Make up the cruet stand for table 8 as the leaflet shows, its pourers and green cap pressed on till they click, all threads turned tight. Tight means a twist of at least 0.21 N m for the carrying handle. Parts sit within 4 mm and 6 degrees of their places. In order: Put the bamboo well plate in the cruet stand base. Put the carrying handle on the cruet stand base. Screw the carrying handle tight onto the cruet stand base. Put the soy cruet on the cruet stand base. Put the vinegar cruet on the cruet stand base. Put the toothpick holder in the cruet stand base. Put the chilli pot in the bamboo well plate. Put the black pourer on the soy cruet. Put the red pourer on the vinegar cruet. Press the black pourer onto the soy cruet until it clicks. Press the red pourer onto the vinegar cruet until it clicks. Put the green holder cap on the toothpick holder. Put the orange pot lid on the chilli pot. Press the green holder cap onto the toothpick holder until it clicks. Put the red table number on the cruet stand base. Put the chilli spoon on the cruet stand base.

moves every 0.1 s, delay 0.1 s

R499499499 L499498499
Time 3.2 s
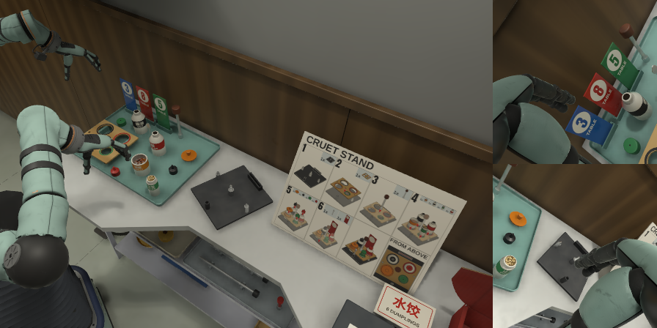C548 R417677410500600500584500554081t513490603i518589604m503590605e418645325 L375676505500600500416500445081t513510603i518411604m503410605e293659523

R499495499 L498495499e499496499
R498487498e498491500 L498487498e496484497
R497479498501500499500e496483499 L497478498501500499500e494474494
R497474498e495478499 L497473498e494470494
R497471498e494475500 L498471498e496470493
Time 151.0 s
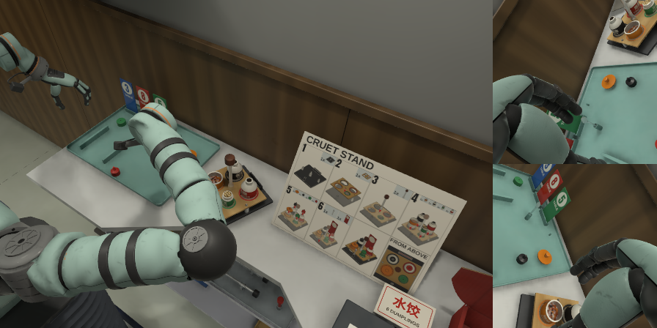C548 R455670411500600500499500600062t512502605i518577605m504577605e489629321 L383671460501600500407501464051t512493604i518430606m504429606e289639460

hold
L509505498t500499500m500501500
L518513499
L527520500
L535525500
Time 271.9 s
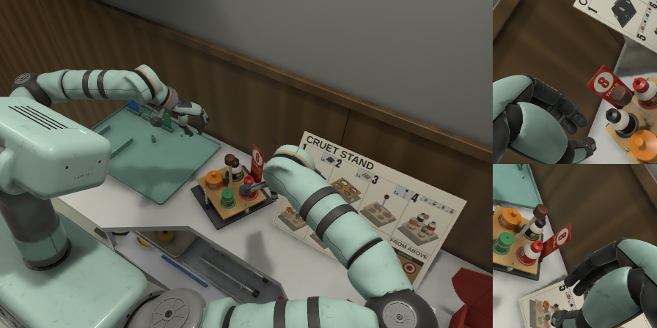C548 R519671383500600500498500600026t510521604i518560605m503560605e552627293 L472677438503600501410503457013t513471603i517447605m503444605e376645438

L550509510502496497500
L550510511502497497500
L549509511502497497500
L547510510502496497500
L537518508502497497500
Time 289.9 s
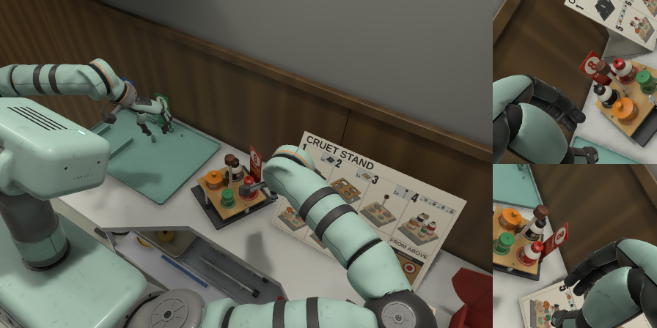C548 R519671383500600500498500600026t510521604i518560605m503560605e552627293 L445671432500600500407500463026t510479604i517441605m503440605e350637430

hold
L500499498
hold
hold
hold
hold
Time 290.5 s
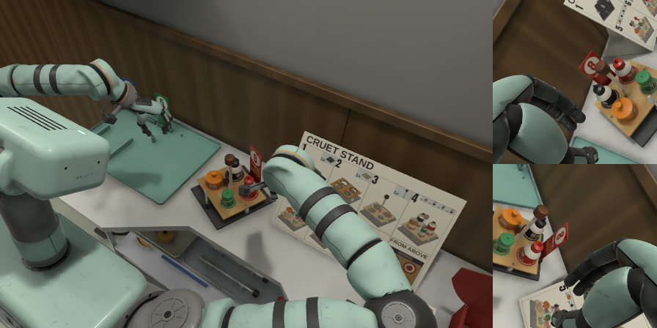C548 R518671383500600500498500600026t510521604i518560605m503560605e552627293 L446671432500600500407500463026t510479604i517441605m503440605e350637430

hold
hold
hold
hold
hold
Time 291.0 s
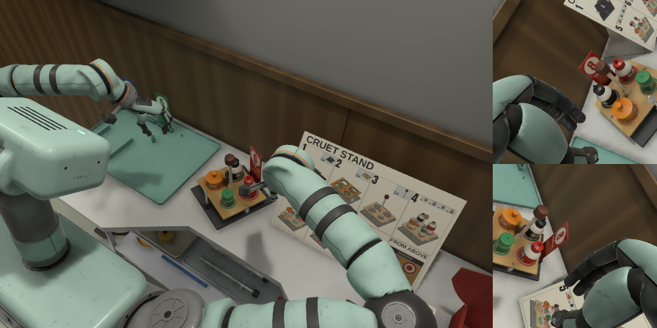C548 R518671383500600500498500600026t510521604i518560605m503560605e552627293 L445671432500600500407500463026t510479604i517441605m503440605e350637430

done
